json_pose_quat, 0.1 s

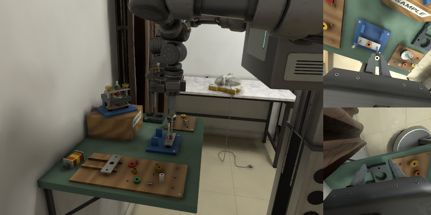R 465 -255 51, 0 0 -100, -99 10 0, 62. L 401 1 127, 0 0 -100, 4 -100 0, 11. Base. Camera 365 804 435, 9 -93 -35, -99 -10 2
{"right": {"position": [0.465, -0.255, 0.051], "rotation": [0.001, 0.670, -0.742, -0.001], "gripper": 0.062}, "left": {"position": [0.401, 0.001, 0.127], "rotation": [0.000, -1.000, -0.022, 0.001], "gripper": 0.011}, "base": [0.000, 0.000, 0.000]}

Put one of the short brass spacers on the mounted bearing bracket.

{"left": {"position": [0.401, 0.001, 0.122], "gripper": 0.007}}
